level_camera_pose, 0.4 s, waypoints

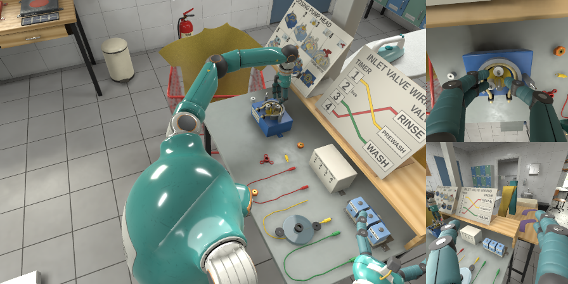R 390 623 258, 66 7 74, 75 -4 -66, 126, tips 0 -75 146, 12 74 147, -12 74 147. L 297 907 1035, -1 100 0, 24 0 -97, 25, tips 0 21 145, 12 -21 147, -12 -21 147. Base. Camera 1050, -1 76 65, 100 1 0
R598656314566507574575496434126t500500500i500500500m500500500 L574727509499600500524500403025t500500500i500500500m500500500 B500500500

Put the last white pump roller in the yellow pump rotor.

R598656315 L566720521499600500548500412027t500501500i500499500m500499499
